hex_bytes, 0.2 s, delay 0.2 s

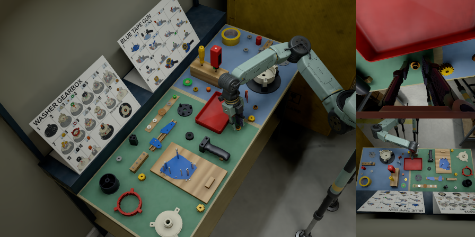R 142 1320 923, 15 97 -18, 76 0 65, 30. Base. Camera 1343, -8 80 59, 100 10 0

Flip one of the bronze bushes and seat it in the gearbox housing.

800800800800800800EE3800800800
